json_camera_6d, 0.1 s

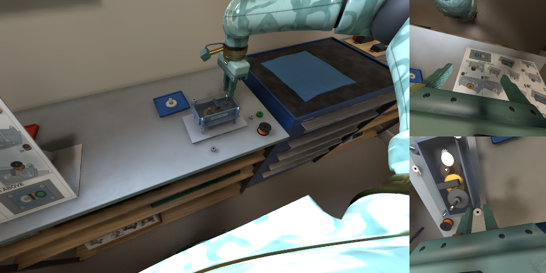R 84 -164 544, 0 57 82, -38 -76 53, 25. L -422 26 192, 1 57 82, -94 29 -19, 110. Base. Head -21 55. Camera 1278, 0 -57 -82
{"right": {"position": [0.084, -0.164, 0.544], "rotation": [-0.923, 0.316, -0.219, -0.385, -0.759, 0.526], "gripper": 0.025}, "left": {"position": [-0.422, 0.026, 0.192], "rotation": [0.351, 0.769, -0.534, -0.936, 0.292, -0.194], "gripper": 0.110}, "base": [0.000, 0.000, 0.000], "head": [-0.367, 0.963]}

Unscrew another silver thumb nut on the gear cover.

{"right": {"position": [0.084, -0.164, 0.544], "rotation": [-0.875, 0.398, -0.276, -0.484, -0.719, 0.499], "gripper": 0.025}, "left": {"position": [-0.422, 0.026, 0.192], "rotation": [0.351, 0.769, -0.534, -0.936, 0.292, -0.194], "gripper": 0.110}, "base": [0.000, 0.000, 0.000], "head": [-0.367, 0.963]}
